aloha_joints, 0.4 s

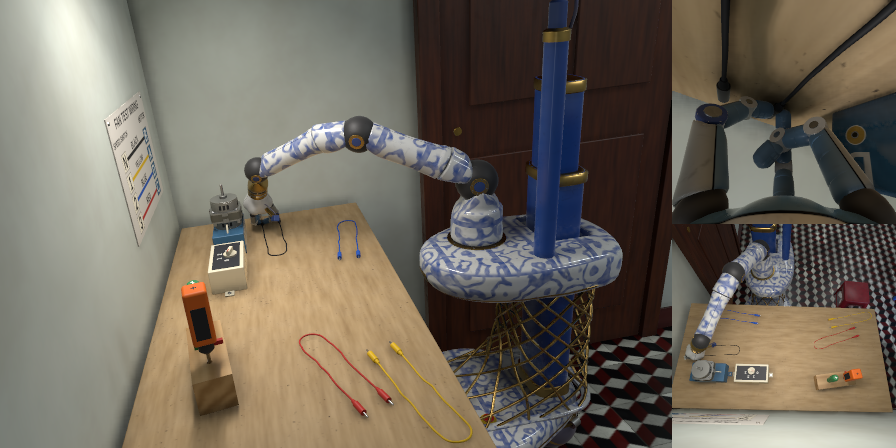R joints 14 58 -14 57 -20 51 -11, 663 -339 11, 11 -52 -85, 99 7 8, 13, tips 0 -21 137, -18 -10 95, 0 -1 140. Torso joints 413. Base. Camera 600 1304 664, -11 -92 -39, -98 16 -10
[0.236, 1.013, -0.242, 0.990, -0.345, 0.882, -0.194, 0.09, 0.000, -0.021, 0.137, -0.018, -0.010, 0.095, 0.000, -0.001, 0.140, 0.413, 0.000, 0.000, 0.000]

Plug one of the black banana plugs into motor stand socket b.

[0.236, 0.960, -0.236, 0.967, -0.339, 0.952, -0.227, 0.11, 0.000, -0.014, 0.133, -0.018, -0.010, 0.096, 0.001, -0.013, 0.136, 0.413, 0.000, 0.000, 0.000]
